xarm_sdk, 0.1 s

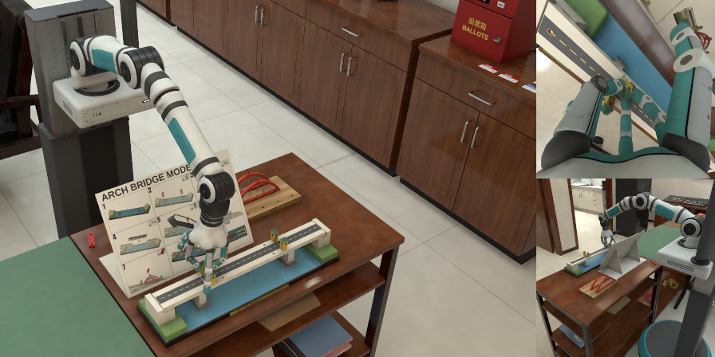R 764 -38 118, -3 -15 -99, 15 98 -15, 14, tips 0 -13 146, 89 -29 144, 9 12 147, -9 13 146, -90 -29 145. Base. Camera 1838 -692 1310, -64 51 -58, 59 80 5
arm.set_servo_cartesian([764.4, -37.9, 118.1, -171.3, -0.6, 171.0])
arm.set_gripper_position(74)
arm.move_thumb(0.0, -13.5, 146.5)
arm.move_index(89.3, -28.8, 144.5)
arm.move_middle(8.7, 12.3, 146.7)
arm.move_ring(-8.9, 13.5, 146.0)
arm.move_little(-89.7, -28.9, 145.3)
base.move(0.0, 0.0, 0.0)

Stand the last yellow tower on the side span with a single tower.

arm.set_servo_cartesian([764.2, -38.0, 117.6, -171.3, -0.6, 171.0])
arm.set_gripper_position(86)
arm.move_thumb(0.0, -14.4, 146.4)
arm.move_index(89.4, -28.7, 144.4)
arm.move_middle(8.5, 13.2, 146.5)
arm.move_ring(-9.9, 14.7, 146.0)
arm.move_little(-89.6, -28.8, 145.4)
